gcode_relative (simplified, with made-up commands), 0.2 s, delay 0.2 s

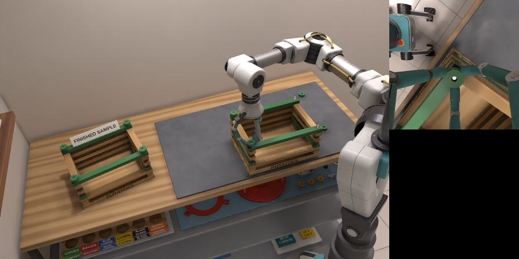R 434 -3 174, 0 0 -100, 90 -43 0, 23, tips 0 -17 199, 16 7 199, -15 10 199. Base. Camera -151 800 1144, 55 -50 -66, -74 -67 -11

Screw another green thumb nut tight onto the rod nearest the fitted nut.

G91 G1 X-0.7 Y0.2 Z0.3 A0.0 B0.1 C-23.7 S7.4
M100 (thumb) 0.0 1.4 -0.5
M100 (index) -1.8 -0.1 -0.5
M100 (middle) 1.2 -0.8 -0.5
